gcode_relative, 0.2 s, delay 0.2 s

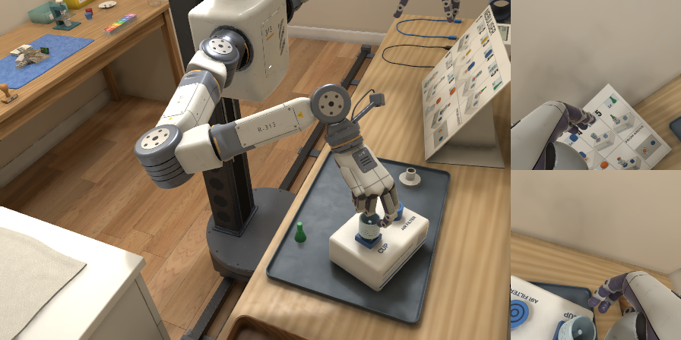R 513 -456 171, 0 0 -100, 85 -53 0, 52, tips 15 13 124, 24 80 125, 7 80 125, -10 40 66, -21 39 59. L 513 -2 370, 0 0 -100, -100 0 0, 96, tips 15 12 123, 21 -106 124, 4 -106 125, -13 -107 122, -28 -104 102. Camera 617 -1060 796, -38 66 -65, 90 41 -10

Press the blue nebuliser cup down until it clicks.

T1 G91 G1 X0.0 Y0.0 Z0.0 A0.0 B0.0 C0.0 S47.2
T1 M100 (thumb) 0.2 6.4 0.0
T1 M100 (index) -0.5 -6.8 0.0
T1 M100 (middle) 0.0 -6.3 0.0
